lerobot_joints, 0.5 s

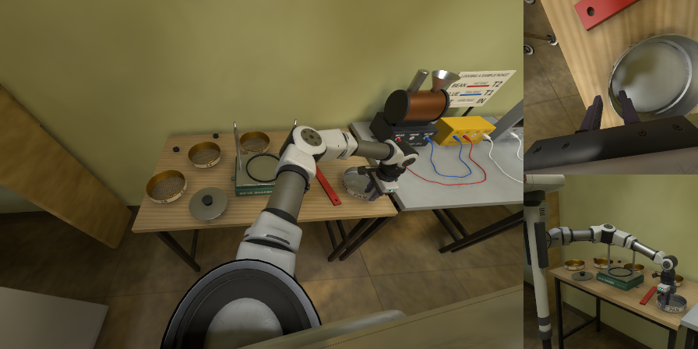R joints 24 92 108 70 82 73 5, 573 -528 45, 0 -1 -100, 99 -14 1, 30. Torso joints 688. Base. Camera 246 -15 675, 63 -13 -77, -20 -98 0
{"j1.pos": 24.2, "j2.pos": 91.6, "j3.pos": 108.4, "j4.pos": 70.1, "j5.pos": 82.3, "j6.pos": 72.8, "j7.pos": 5.0, "grip.pos": 27, "t1.pos": 687.6, "forward.pos": 0.0, "left.pos": 0.0, "turn_left.pos": 0.0}

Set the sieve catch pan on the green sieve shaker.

{"j1.pos": 24.7, "j2.pos": 90.1, "j3.pos": 109.3, "j4.pos": 69.1, "j5.pos": 83.2, "j6.pos": 71.5, "j7.pos": 5.3, "grip.pos": 27, "t1.pos": 687.7, "forward.pos": 0.0, "left.pos": 0.0, "turn_left.pos": 0.0}
